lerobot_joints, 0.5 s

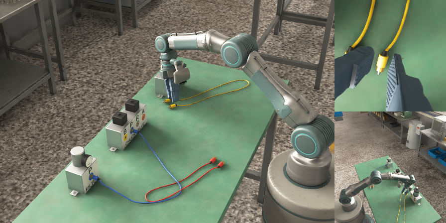R joints 8 51 58 7 87 -69, 667 -61 44, -27 16 -95, -82 48 31, 24. Torso joints 21. Base. Camera -301 1374 1180, 47 -67 -57, -82 -57 -1
{"j1.pos": 8.1, "j2.pos": 51.1, "j3.pos": 58.4, "j4.pos": 6.8, "j5.pos": 87.3, "j6.pos": -69.0, "grip.pos": 26, "t1.pos": 20.6, "forward.pos": 0.0, "left.pos": 0.0, "turn_left.pos": 0.0}

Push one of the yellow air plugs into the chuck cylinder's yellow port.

{"j1.pos": 8.0, "j2.pos": 51.6, "j3.pos": 62.0, "j4.pos": 7.0, "j5.pos": 83.8, "j6.pos": -69.3, "grip.pos": 16, "t1.pos": 20.6, "forward.pos": 0.0, "left.pos": 0.0, "turn_left.pos": 0.0}
